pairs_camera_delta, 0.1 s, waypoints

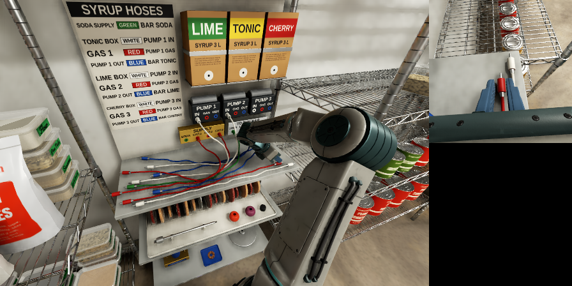R 273 66 777, 67 45 59, 33 54 -78, 18. Base. Head -23 34. Camera 531, 0 -83 -56

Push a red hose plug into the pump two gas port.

position x=+2 y=+20 z=+13 rotation rx=+0.0 ry=+0.1 rz=+0.1 grip=-1 | base forward=+0 left=+0 turn_left=+0.0 | head pan=+0.9 tilt=+0.7
